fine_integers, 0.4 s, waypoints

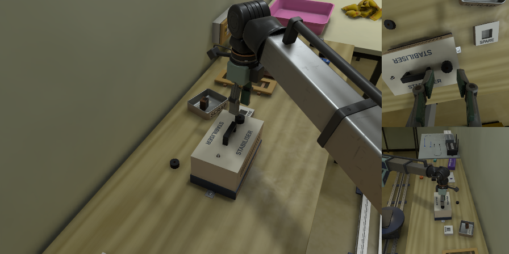R 676 -500 162, 0 0 -100, -20 -98 0, 42. Camera 487 101 639, 37 -65 -67, -88 -47 -3
67600,-50026,16240,31234,-3113,-18,4202

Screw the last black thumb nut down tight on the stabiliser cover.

71616,-45416,16616,31292,2395,-16,4201
